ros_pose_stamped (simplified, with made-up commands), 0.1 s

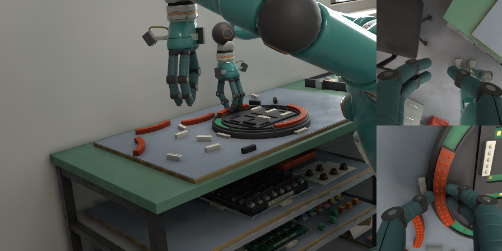R 550 -280 53, -4 5 -100, -85 53 6, 15, tips 0 -15 146, 12 16 147, -12 17 146. L 450 345 239, 1 5 -100, 0 -100 -5, 24, tips 0 21 145, 12 -20 146, -12 -20 146. Base. Camera 85 1278 463, 35 -89 -27, -94 -34 -9
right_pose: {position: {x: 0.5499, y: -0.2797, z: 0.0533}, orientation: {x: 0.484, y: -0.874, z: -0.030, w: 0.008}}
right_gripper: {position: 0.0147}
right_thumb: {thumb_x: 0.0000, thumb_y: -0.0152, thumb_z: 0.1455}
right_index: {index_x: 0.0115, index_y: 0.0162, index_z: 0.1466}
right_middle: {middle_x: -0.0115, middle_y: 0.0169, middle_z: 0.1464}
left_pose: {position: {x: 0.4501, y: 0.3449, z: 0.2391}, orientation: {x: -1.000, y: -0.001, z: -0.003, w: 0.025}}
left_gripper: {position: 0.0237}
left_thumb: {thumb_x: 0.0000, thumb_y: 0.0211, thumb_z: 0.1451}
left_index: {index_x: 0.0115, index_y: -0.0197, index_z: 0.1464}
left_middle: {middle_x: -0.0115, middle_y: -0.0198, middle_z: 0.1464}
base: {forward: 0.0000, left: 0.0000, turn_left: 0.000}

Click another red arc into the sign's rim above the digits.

right_pose: {position: {x: 0.5501, y: -0.2801, z: 0.0517}, orientation: {x: 0.484, y: -0.875, z: -0.030, w: 0.008}}
right_gripper: {position: 0.0202}
right_thumb: {thumb_x: 0.0000, thumb_y: -0.0182, thumb_z: 0.1455}
right_index: {index_x: 0.0115, index_y: 0.0200, index_z: 0.1467}
right_middle: {middle_x: -0.0115, middle_y: 0.0207, middle_z: 0.1465}
left_pose: {position: {x: 0.4501, y: 0.3447, z: 0.2392}, orientation: {x: -1.000, y: -0.001, z: -0.003, w: 0.026}}
left_gripper: {position: 0.0234}
left_thumb: {thumb_x: 0.0000, thumb_y: 0.0210, thumb_z: 0.1451}
left_index: {index_x: 0.0115, index_y: -0.0199, index_z: 0.1464}
left_middle: {middle_x: -0.0115, middle_y: -0.0199, middle_z: 0.1464}
base: {forward: -0.0002, left: 0.0000, turn_left: 0.000}
